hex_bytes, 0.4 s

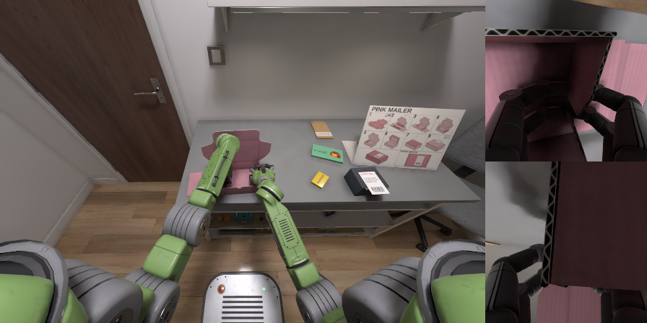R 86 623 477, -2 53 85, -99 8 -7, 5, tips 18 -10 129, 18 11 131, -18 3 130, -18 -7 130. L -117 676 433, -23 97 -5, -97 -24 -4, 0, tips 17 12 130, 18 -4 128, -18 -7 129, -18 9 131. Base. Head 0 50. Camera 679, 0 77 64, 100 0 0

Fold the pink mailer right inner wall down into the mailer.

85280282F7E58C4806FFF800800800800800800800800800800800800800800800800800800FFF800800800800800800800800800800800800800800800800800
